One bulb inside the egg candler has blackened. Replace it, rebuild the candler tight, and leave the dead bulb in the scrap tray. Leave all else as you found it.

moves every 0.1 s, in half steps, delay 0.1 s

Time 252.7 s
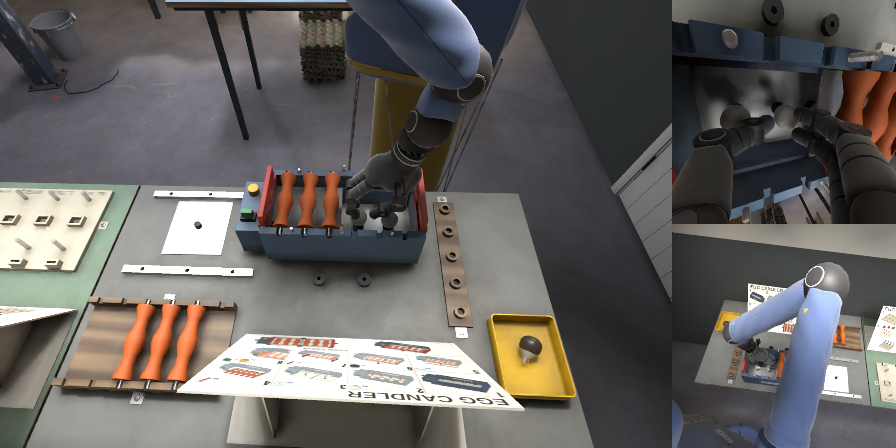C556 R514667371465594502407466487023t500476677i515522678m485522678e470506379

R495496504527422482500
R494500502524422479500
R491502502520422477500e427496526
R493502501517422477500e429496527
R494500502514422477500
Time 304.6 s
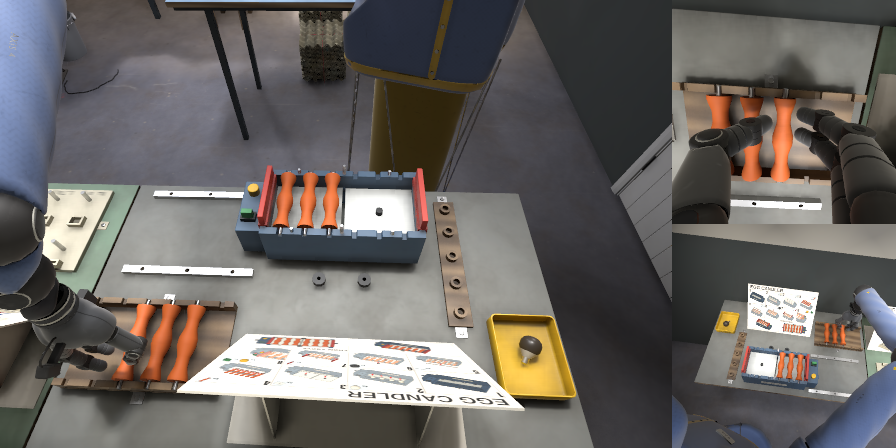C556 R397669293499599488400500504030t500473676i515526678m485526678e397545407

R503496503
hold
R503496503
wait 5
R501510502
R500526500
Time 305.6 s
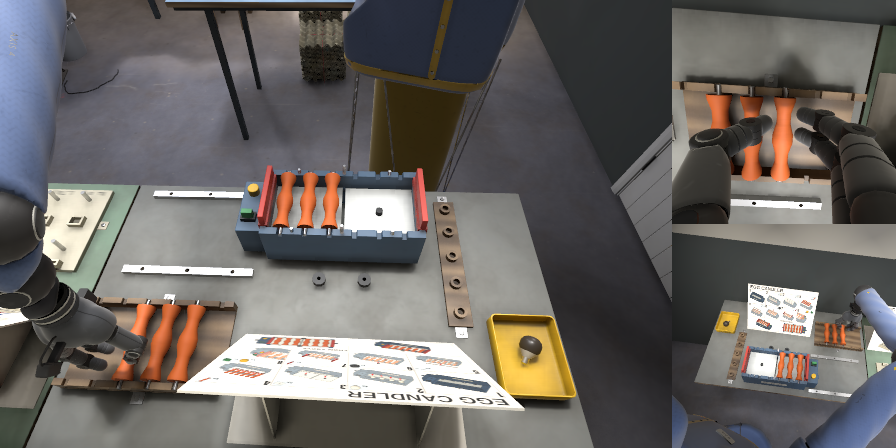C556 R397670293499599488400500504030t500473676i515526678m485526678e397546407

R500532500
R501528502
R503520503
R503514503
hold
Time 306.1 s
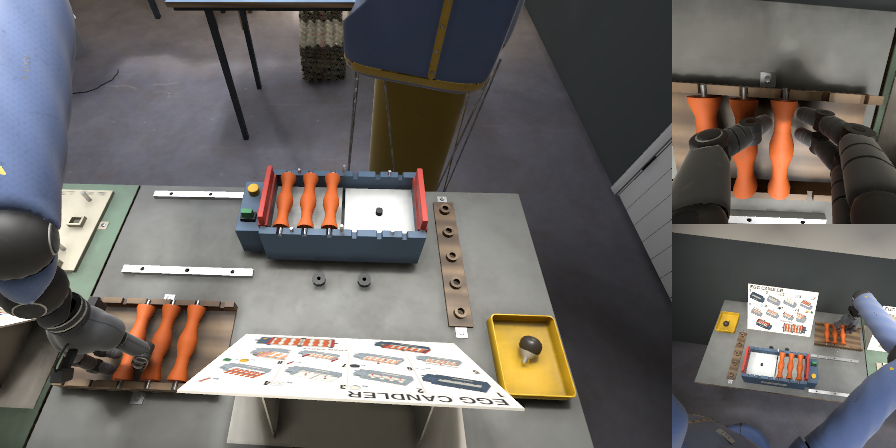C556 R396678294499599489400500505030t500473676i515526678m485526678e398550406

hold
R503496500
hold
Rt500503500i500496500m500496500
Rt500504500i500495500m500495500
Rt500504500i500495500m500495500
Rt500504500i500499500m500495500
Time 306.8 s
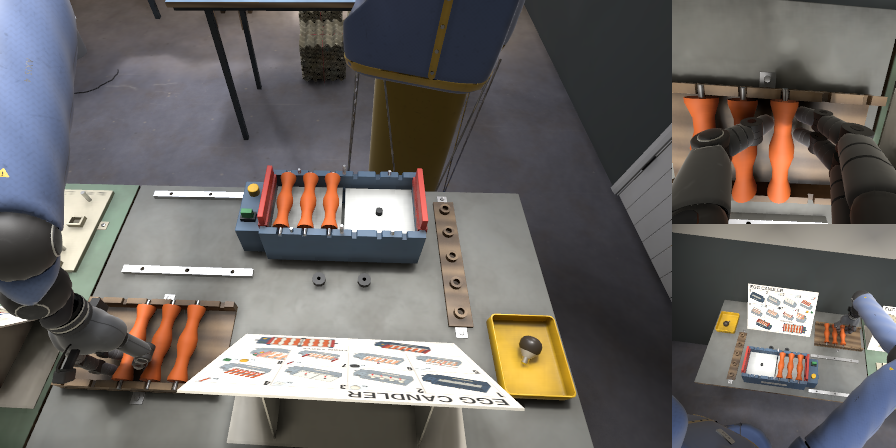C556 R396678293499599488400500505023t500476676i515523678m485521678e398551406

Rt500499500m500495500
Rt500505498i500495498m500496498
Rt500516494i500486495m500489495
Rt500526488i500480492m500482492
R501494502t500528487i500479492m500480492
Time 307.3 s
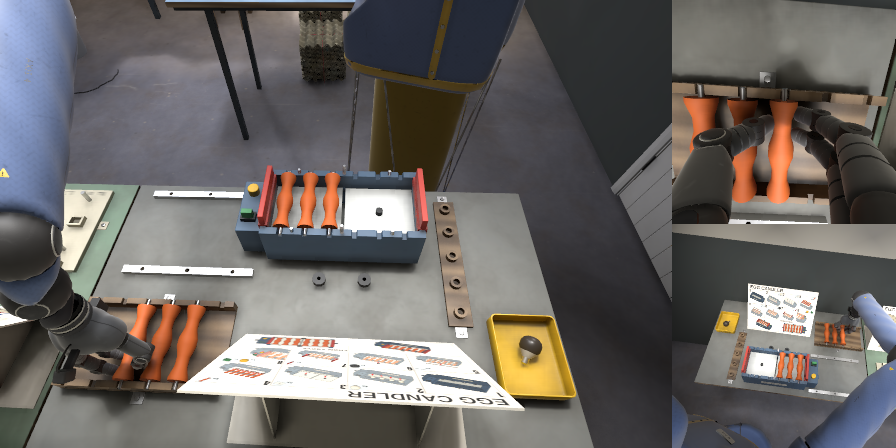C556 R396678293499599488400500504020t500478676i515521677m485519677e398551406

R501482502i500478492
R503468503
R503448503
R505430506
R517412520
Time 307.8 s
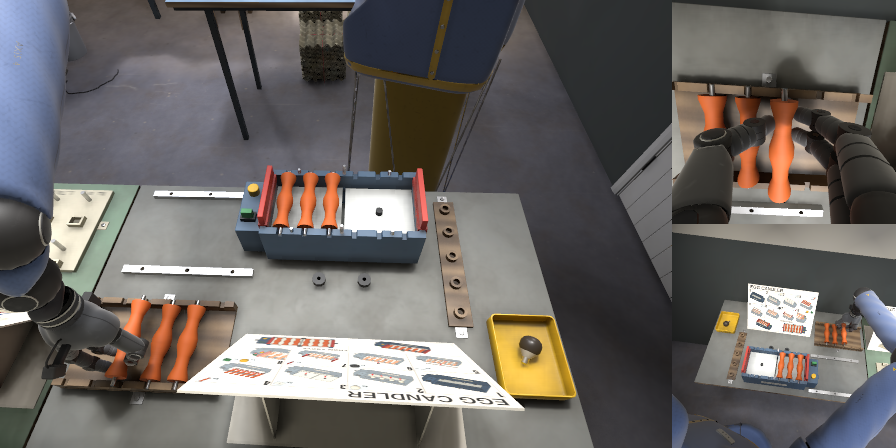C556 R396668294499599488400500505019t500479675i515521678m485519678e397545409

R532410541
R549426566e471454552
R563448583502500499500e466466556
R570460593e466474556
R571464595503502497500e467478557
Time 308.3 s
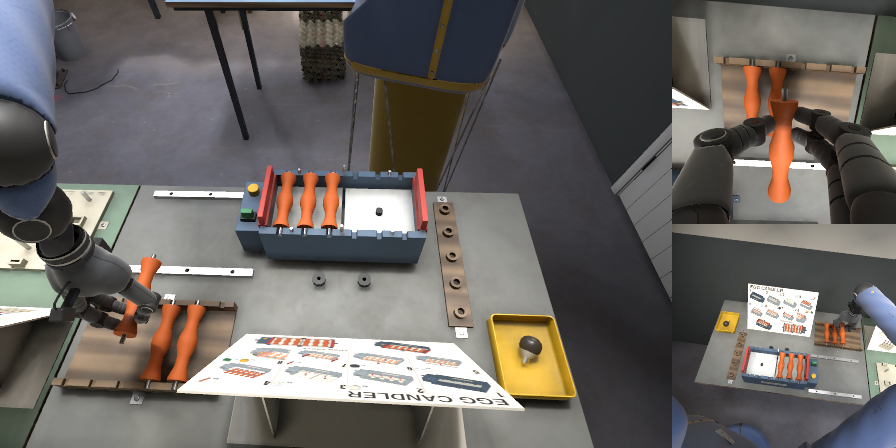C556 R412650314499599487400499505019t500479675i515521678m485519678e388532424

R571466595e471482555
R573466593e477484547
R578468591502500496500e480486544
R585470586502500493500
R591472577504502489500
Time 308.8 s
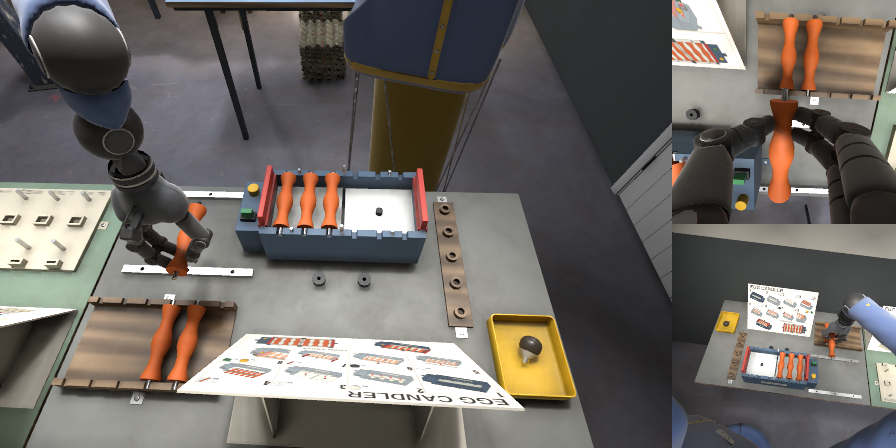C556 R433642338502599486400503506019t500479675i515521678m485519678e380526440

R600478567504500483500
R605484554503500479500e484514519
R609488543502500475500t500526488m500479491e488518513
R615492532501498470500e488528508
R617496526499498469500e489540502
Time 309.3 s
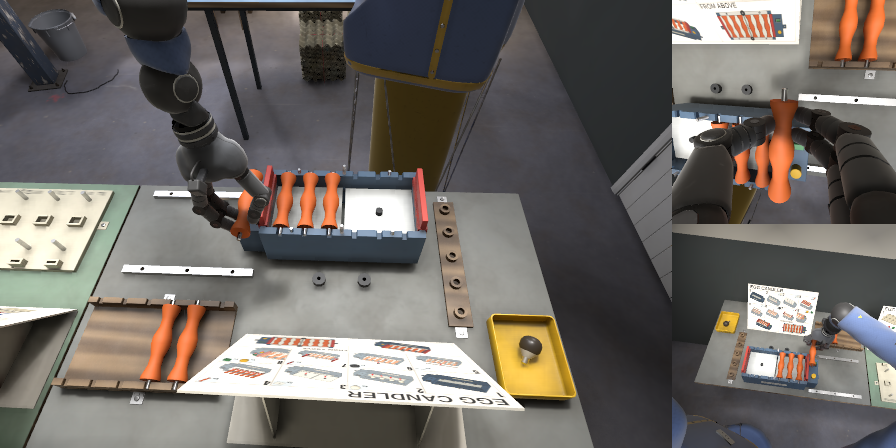C556 R460639350519597486402520506019t500479675i515521678m485519678e377529444

R619496521501498467500e486542502
R620498520500498466500e487550498
R620498520500500466500e489550496
R619498521500500466500e490550495
R620498520498498467500
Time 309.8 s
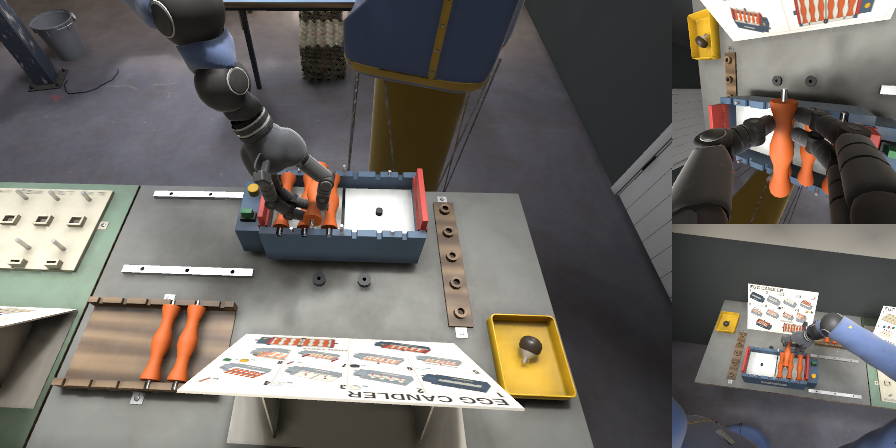C556 R496638356548586485413550505019t500479675i515520678m485519678e376539441

R620496520498498467500
R620498520500500466500
R615502520500500466500e500570482
R602514517498498470500e501572480
R584528515498498476500e504574480
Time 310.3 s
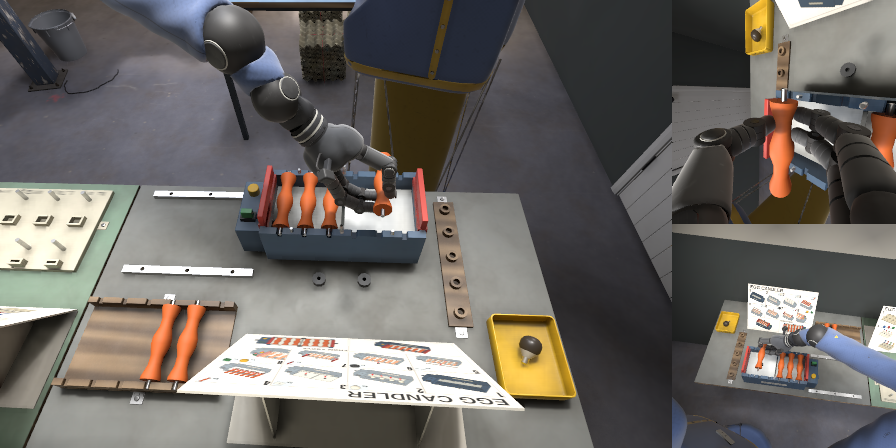C556 R523639360568572485428569503019t500479675i515520678m485519678e377555433

R550544509498500483500e501564492
R521552503
R507544502
R504528502
R501514502
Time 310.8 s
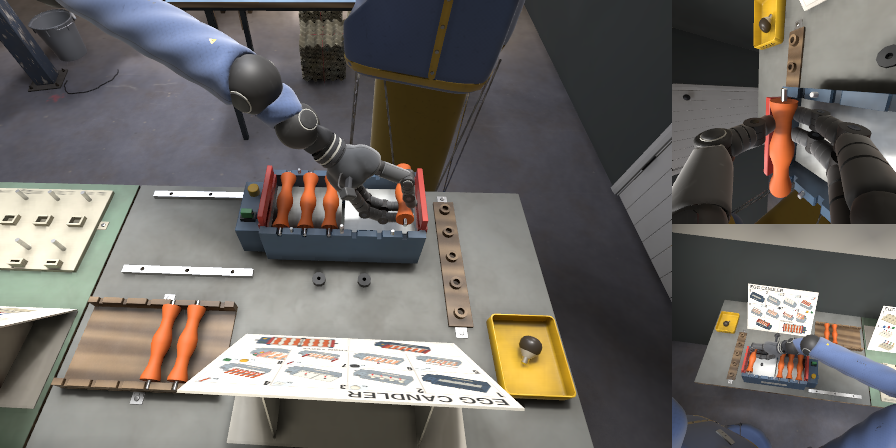C556 R530650361573566485433574503019t500479675i515520678m485519678e378566431

R503504500
hold
hold
hold
R501498502
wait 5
R503498500
hold
R503498500
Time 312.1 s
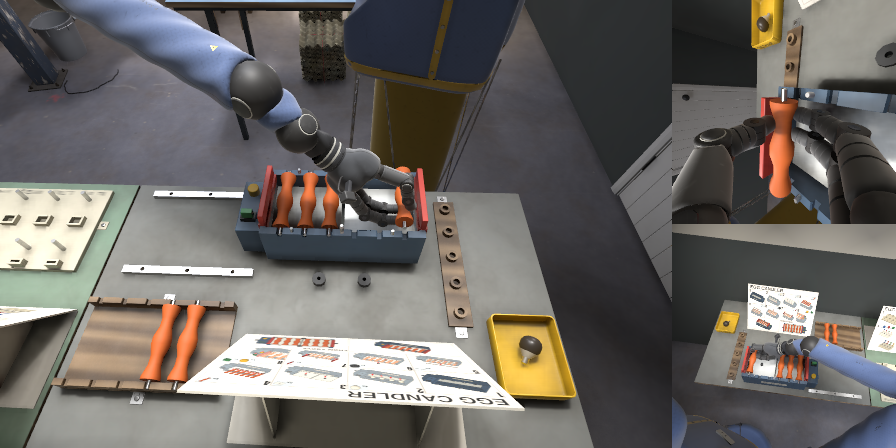C556 R530652361573566484433574503019t500479675i515520678m485519678e378567431

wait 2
R505508506503502500500
R506518510503504500500
R507524508
R507526505
R505526506
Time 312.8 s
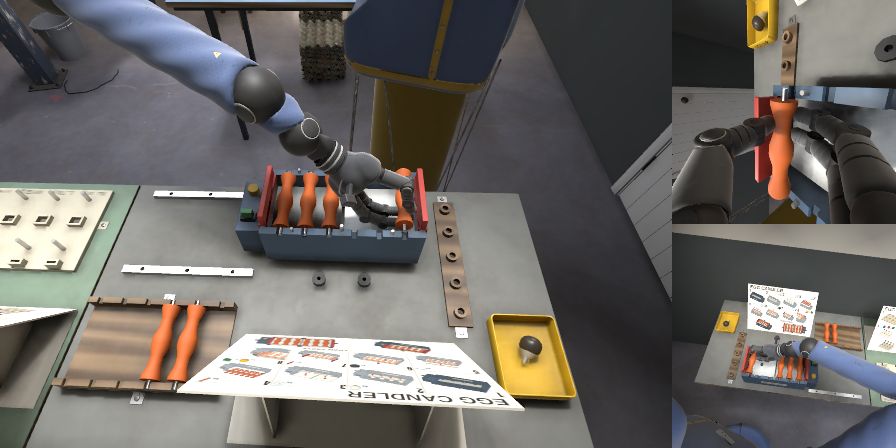C556 R531657361573566484433574505019t500479676i515521678m485519677e379571430

R502522506
R502512506500500500500
Re498502504
hold
hold
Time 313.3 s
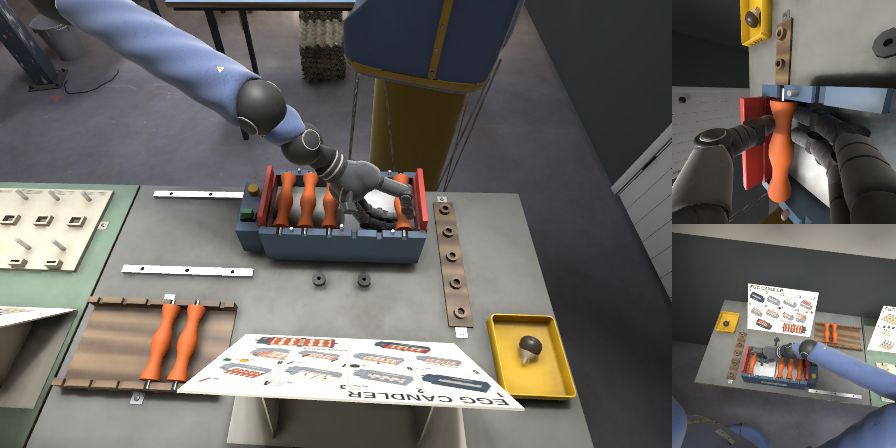C556 R531660361573566484433574505019t500479676i515521678m485519677e379572429

Rt500520492i500483493m500484494
Rt500507498i500494498m500494498
R502500506t500499500i500501500m500501500
Rt500498500i500502500m500502500
Rt500498500i500503500m500503500
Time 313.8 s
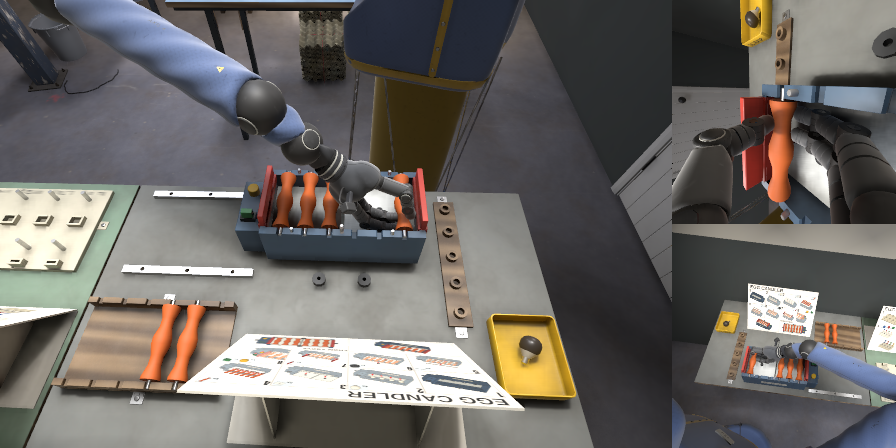C556 R531660362573566484433574505024t500475676i515522678m485521677e379572430

hold
hold
Rt500500499
Rm500501500
R501498502
R498496501m500502500
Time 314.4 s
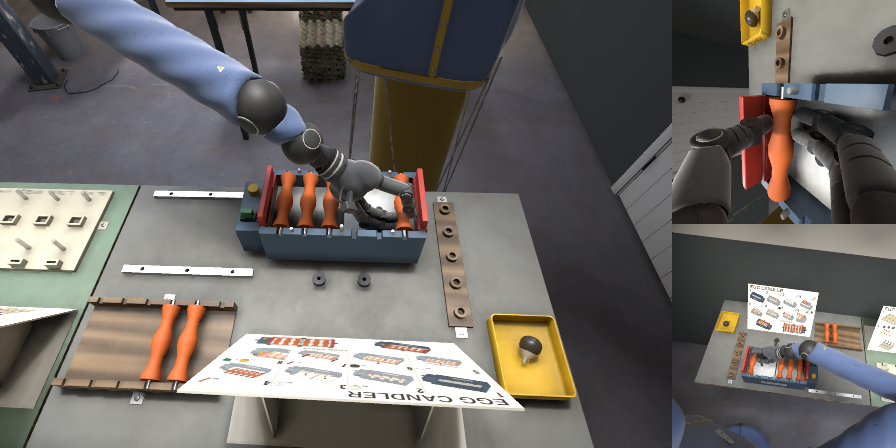C556 R531660362573566484433574505026t500475675i515524678m485522677e379572430

R486484502
R473470502m500501500
R456448504i500502500
R442432503t500500501m500501501
R425426499500500506500t500499501i500501500e471442565
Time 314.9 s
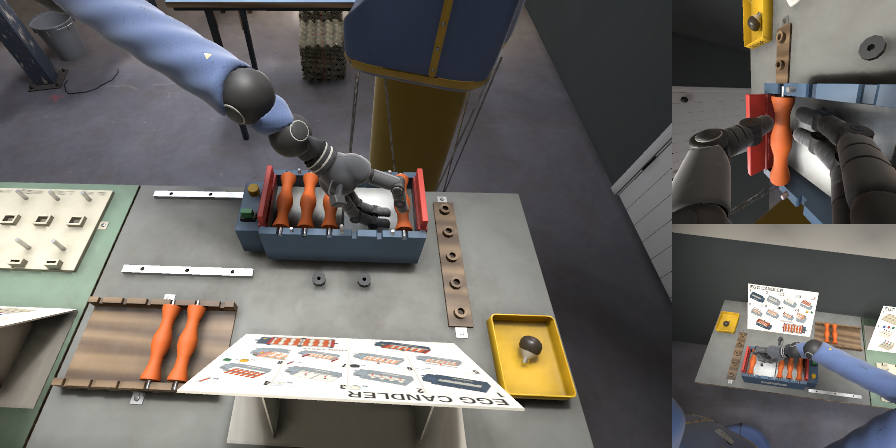C556 R521650363573566484433574505028t500475676i515525678m485524677e373566440

R413430494500500513500
R400450486500500524500m500501500
R394476478499500533500
R387490473500502537500e502434517
R387494473500502540500t500499500
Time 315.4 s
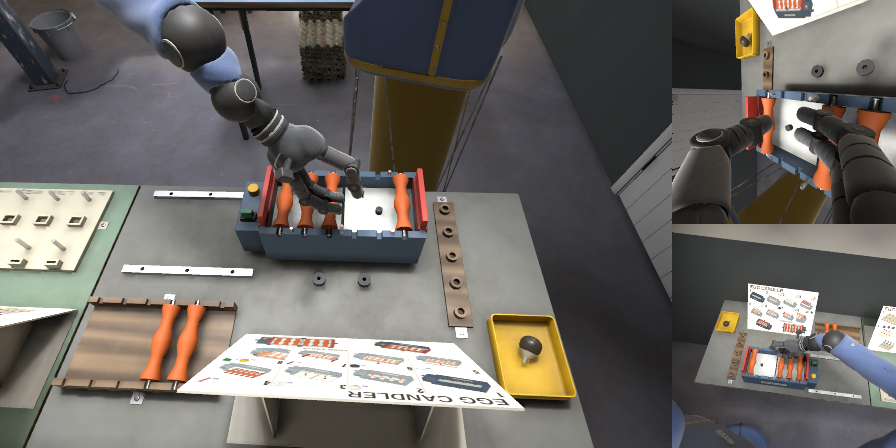C556 R492640358557580482419558505029t500474676i515526678m485526678e370548451

R387494473500502540500
R387494473500502540500
R387496473498502541500e515448490
R389496472498502541500e518448484
R391500465500502540500
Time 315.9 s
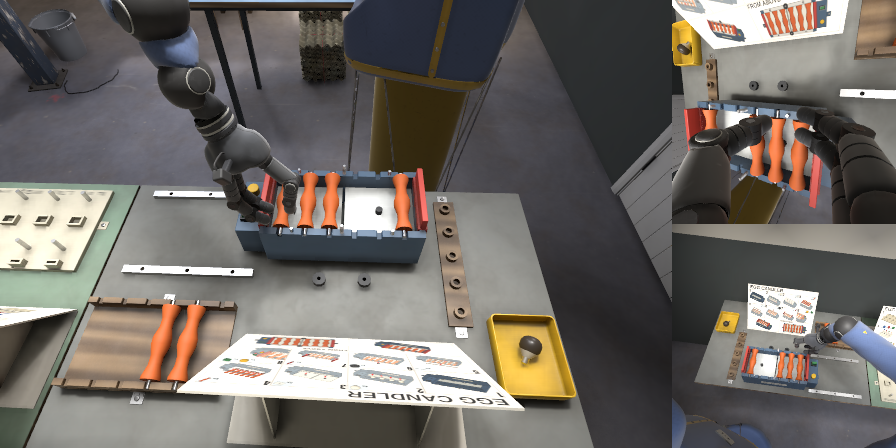C556 R462639352529594481405531506030t500473676i515526678m485526678e372535451

R393506455500502537500
R399512442499500533500
R407516429498500525500e525488455
R421522418499500520500e526494448
R431526409499500514500
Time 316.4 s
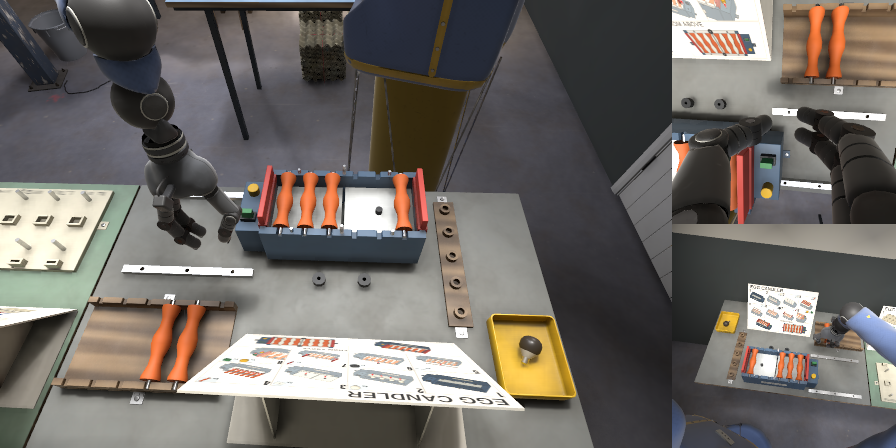C556 R432644334503598481400504507030t500473676i515526678m485526678e378531441

R441530401499500508500
R448534397
R449534396498498504500e538526428
R452534399e541526428
R458536409e539532435
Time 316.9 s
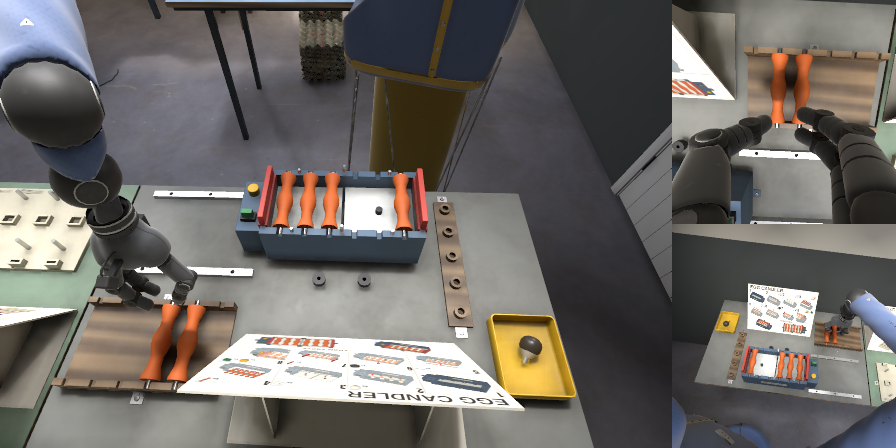C556 R417653309500598482400501506030t500473676i515526678m485526678e387536422

R466544424
R477550449497498503500
R488550471
R498540489
R502526499
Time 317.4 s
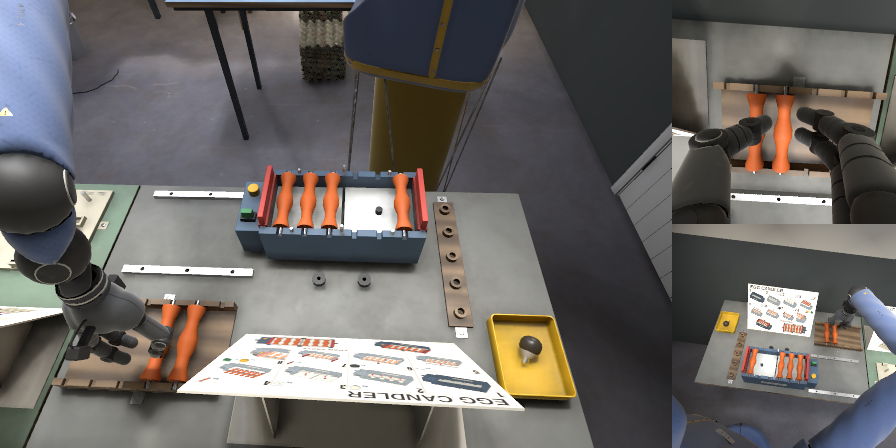C556 R410667294500598482400501505030t500473676i515526678m485526678e393545412

R503514500
R503504500
hold
hold
hold
hold
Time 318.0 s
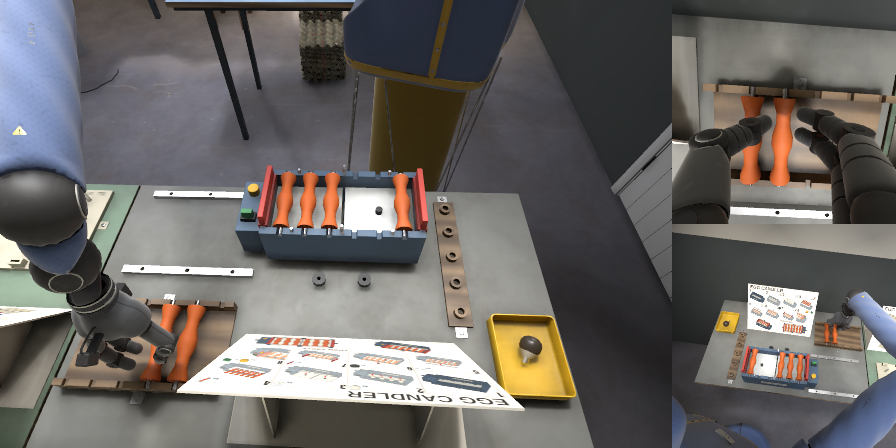C556 R410669294499598481400500505030t500473676i515526678m485526678e393546412

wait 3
R501496502
hold
hold
R503496503
hold
R501500502
R503518503
R503536503498500501500
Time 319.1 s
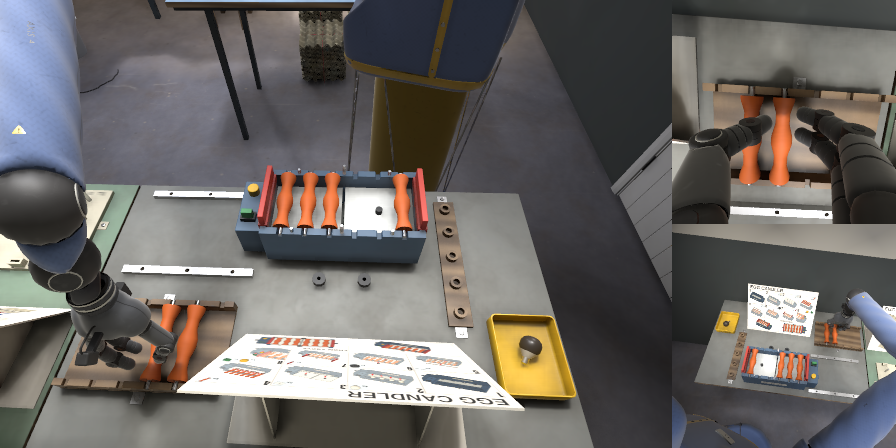C556 R410671294499598481400500505030t500473676i515526678m485526678e393547412

R503538503
R503528503
R503512503
hold
hold
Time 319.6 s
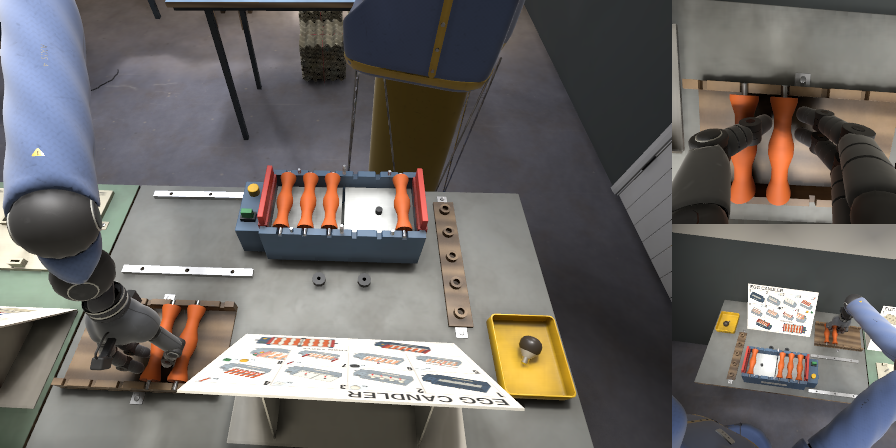C556 R410678294499598480400500505030t500473676i515526678m485526678e393551411

R503496500
hold
hold
Rt500504500i500494499m500495500
hold
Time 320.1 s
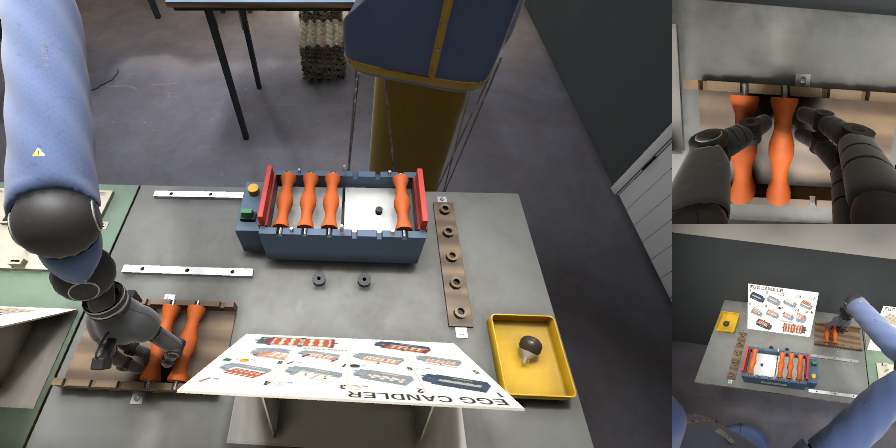C556 R410678294499598480400500505026t500475676i515523678m485524678e393551411

Rt500504500i500494500m500495500
Rt500499500i500495500m500495500
Rt500509497i500493498m500493498
Rt500520492i500486494m500485494
Rt500529487i500480491m500480491
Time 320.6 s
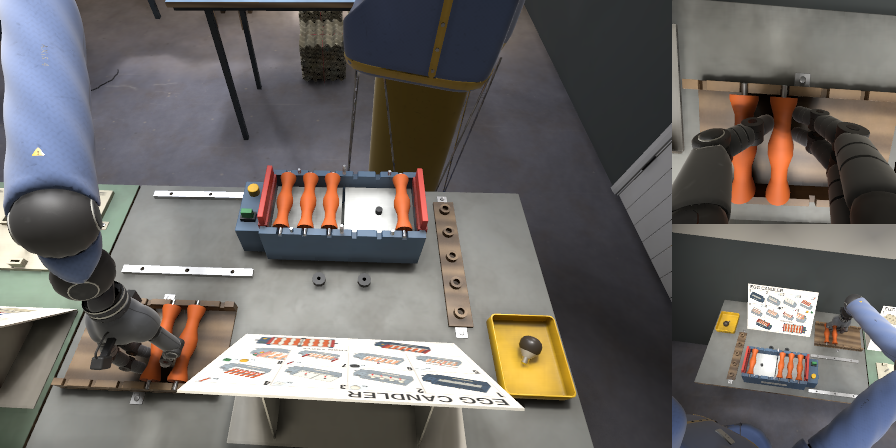C556 R410678294499598480400500505019t500478676i515519678m485520678e393551411

hold
R501488502i500479491m500479491
R501476502
R503456503
R504434502
R510418515
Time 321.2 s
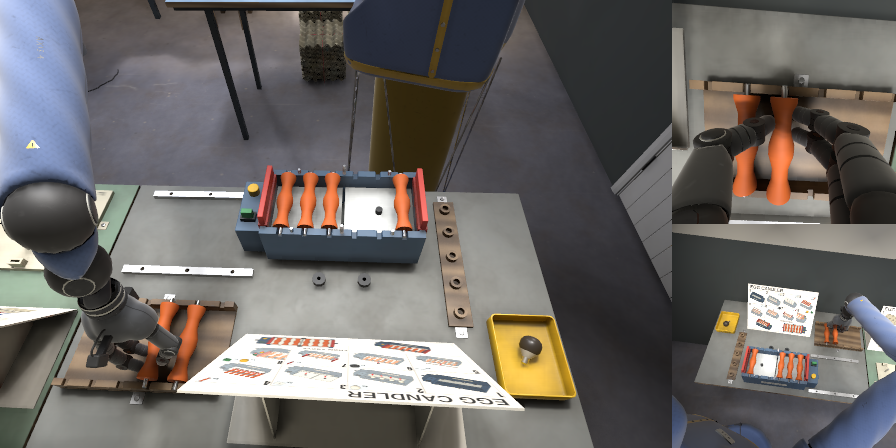C556 R409672294499598480400500505019t500478676i515519678m485520678e392546413

R523408539
R536416566e474452549
R547436591e469460556
R553454605e464474563
R556460608e467480560
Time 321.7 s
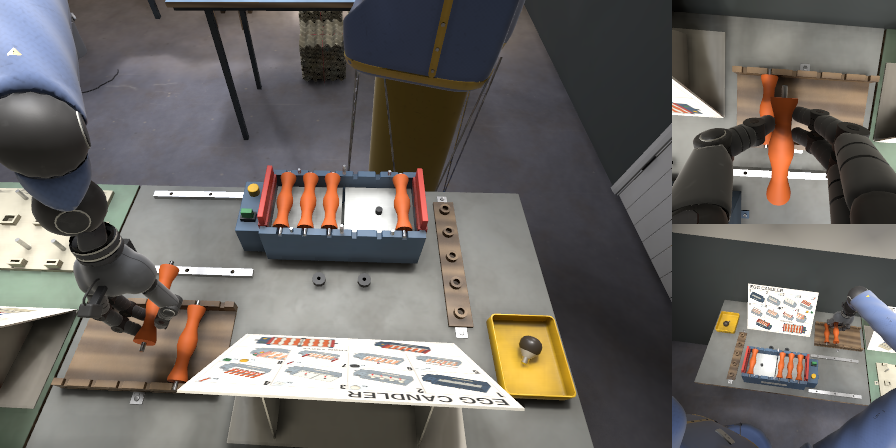C556 R418652310498598479400499505019t500478676i515519678m485520678e384534429

R557462606e472484556
R563464604e476484552
R574466598e484484540
R586470590e493484522
R598474577e504484502
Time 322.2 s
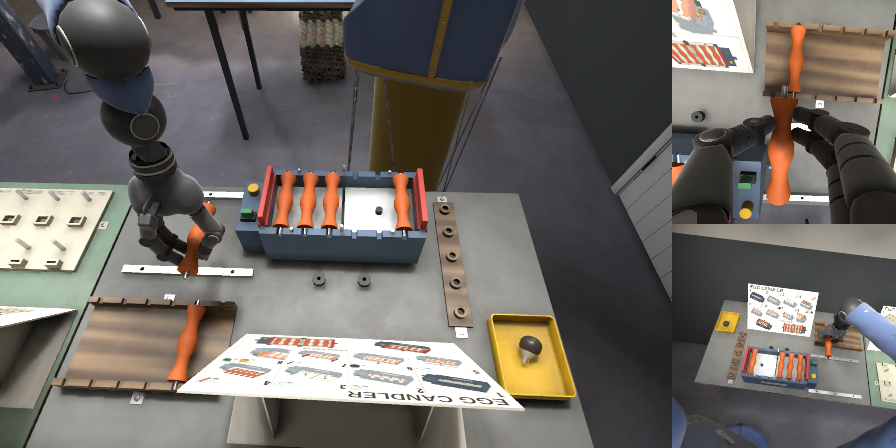C556 R435642338498598478400499505019t500478676i515519678m485520678e378528442

R607482563e516482481
R617488550e528482460
R624492536e538484440
R626494529e548486430
R627496528e555484426
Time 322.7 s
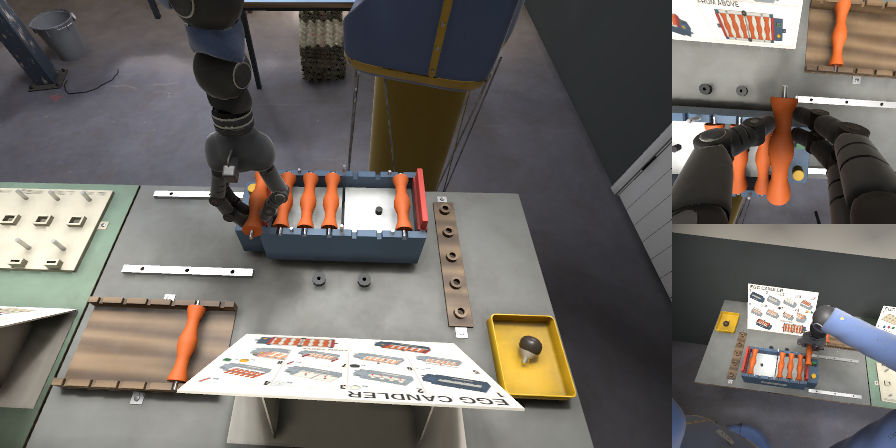C556 R469638352498598479400499505019t500478676i515519678m485520678e387522430

R626496526e561484424
R624496527e568484423
R624496527e575486422
R624496525e584488422
R616500524e583492428
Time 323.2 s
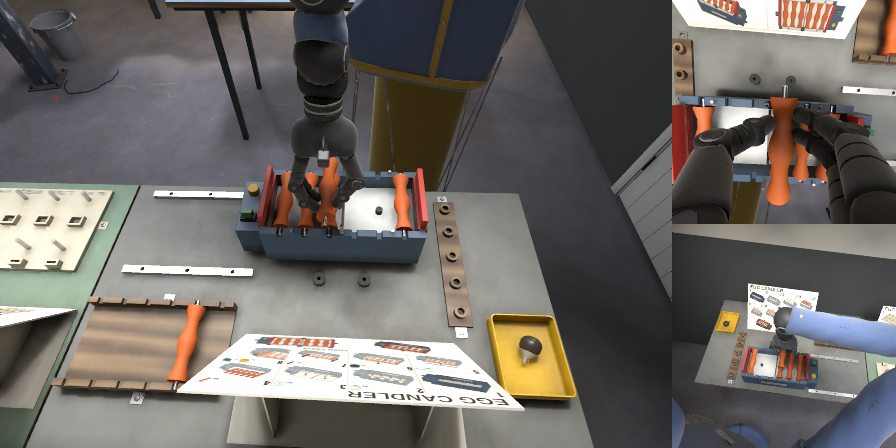C556 R503638359498598479400499505019t500478676i515519678m485520678e409516406

R606510522e577502433
R578526517
R542546509
R514548504
R503536503
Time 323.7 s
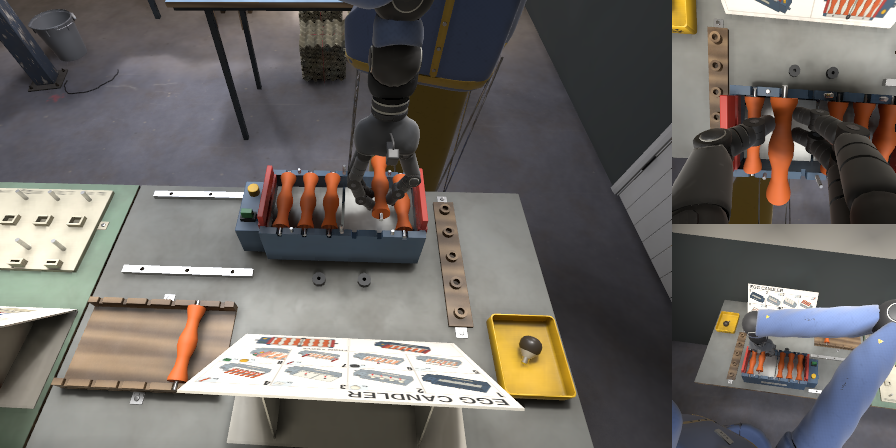C556 R520647362499598480400500505019t500478676i515519678m485520678e424521392

R501520502
R504506502
R504500502
hold
hold
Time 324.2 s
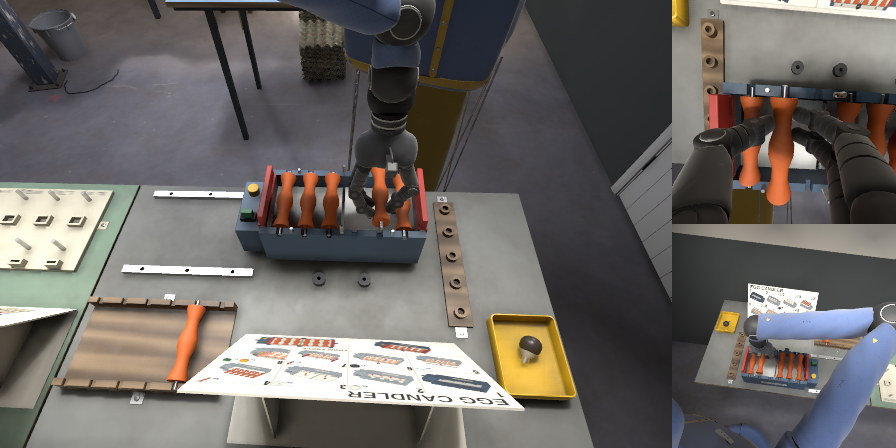C556 R520650362499598480400500505019t500478676i515519678m485520678e424523391

hold
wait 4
R504498502
hold
hold
hold
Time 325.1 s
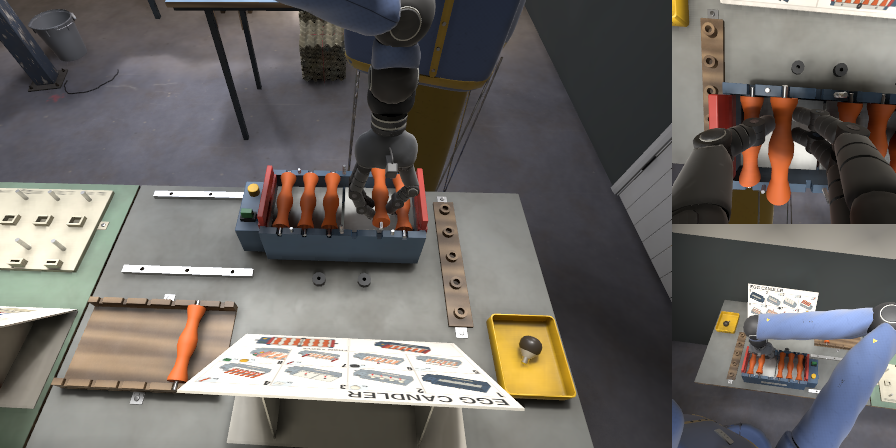C556 R520651362499598480400500505019t500478676i515519678m485520678e424523391

R501506504498500501500
R501514504496502501500
R503522503
R501524502e496520495
R501524502e496518495
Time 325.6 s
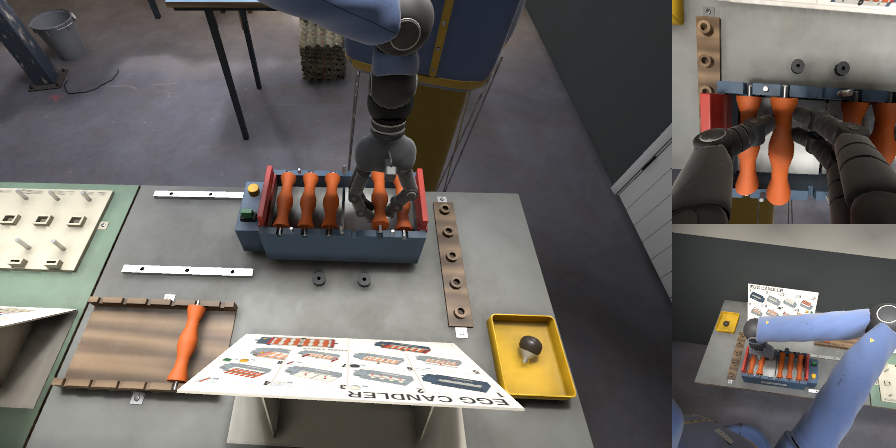C556 R520656363499597478400500505019t500478676i515519678m485520678e425527389

R503518503
R504508502
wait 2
R501500502t500520492i500484494m500484494
Rt500507498i500494498m500494498
R503498500t500499500i500501500m500501500
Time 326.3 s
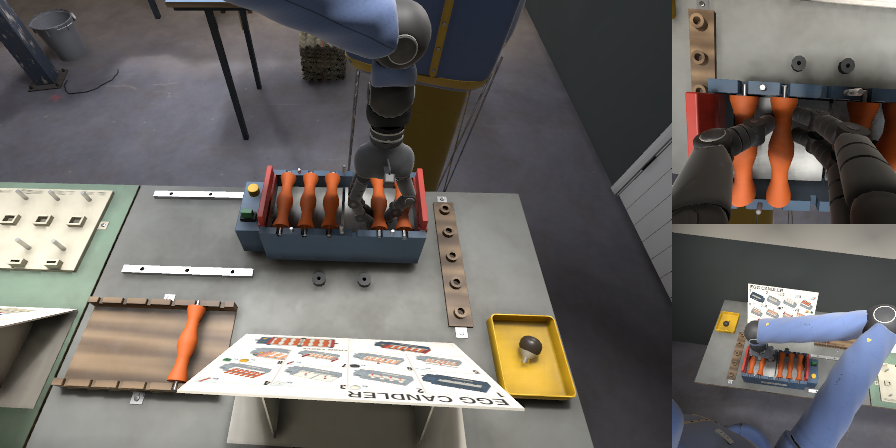C556 R520658363499598478400500505021t500477676i515520678m485521678e425529388

Rt500498500i500502500m500502500
Rt500497500i500503500m500503500
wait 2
Rt500501500i500502500m500502500
Rt500500501i500502500
Rt500499500i500502500
R503494503
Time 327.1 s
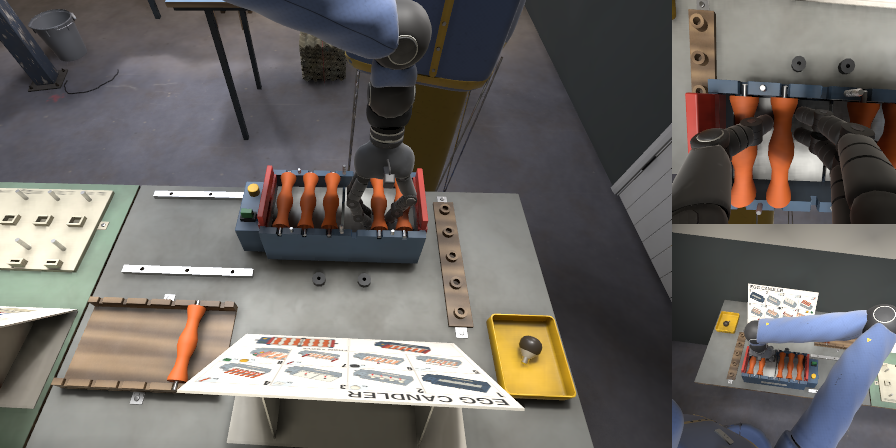C556 R520658363499598478400500505029t500474676i515525678m485525678e425529388

R503478503t500499500
R501456502
R500428500
R489412499e476440542
R448430492e441458564
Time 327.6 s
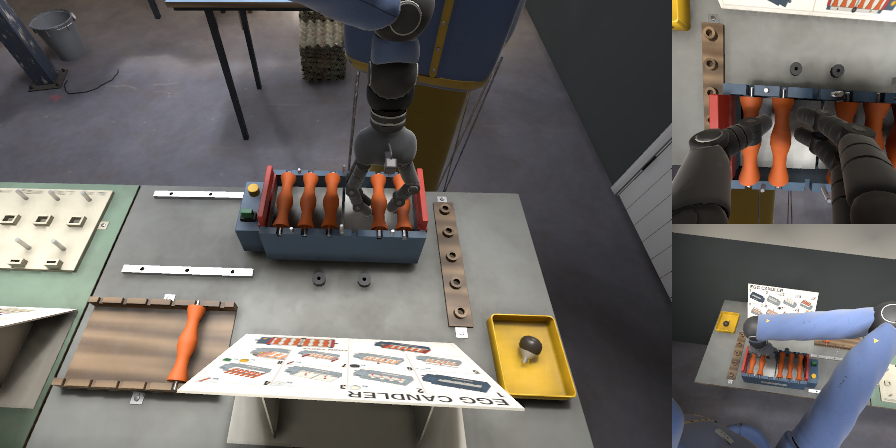C556 R519644362499597478400500505030t500473677i515525678m485525678e422518394

R406460483e408490580
R383482477e393512587
R378494476503500500500e400520586
R383498474e412524584
R384498476e422522584
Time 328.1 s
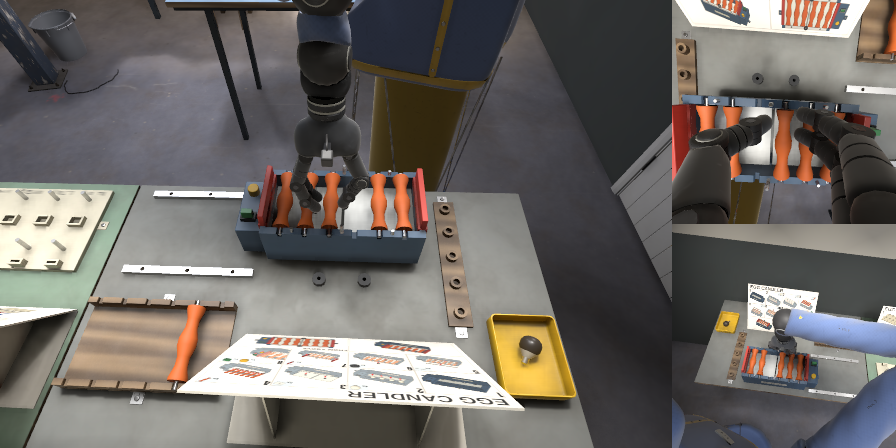C556 R488639356499598479400501505030t500473677i515525678m485525678e397519417

R384496476e426526583
R381496476501500502500e435524580
R380500474e443522575
R385500468e453524565
R391504454e467524544
